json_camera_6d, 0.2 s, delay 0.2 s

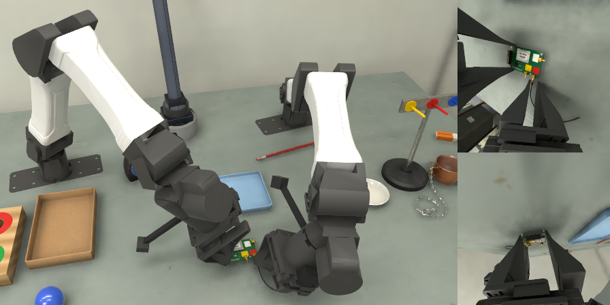R -14 182 772, 59 52 62, -23 -62 75, 44. L 58 192 755, -52 64 57, 84 27 47, 13. Camera 648, 1 -77 -64
{"right": {"position": [-0.014, 0.182, 0.772], "rotation": [-0.775, 0.582, 0.248, -0.230, -0.624, 0.747], "gripper": 0.044}, "left": {"position": [0.058, 0.192, 0.755], "rotation": [-0.148, -0.723, 0.675, 0.840, 0.268, 0.471], "gripper": 0.013}}

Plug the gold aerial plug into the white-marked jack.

{"right": {"position": [-0.013, 0.182, 0.772], "rotation": [-0.775, 0.582, 0.247, -0.230, -0.624, 0.747], "gripper": 0.034}, "left": {"position": [0.057, 0.194, 0.755], "rotation": [-0.149, -0.720, 0.678, 0.840, 0.269, 0.471], "gripper": 0.013}}
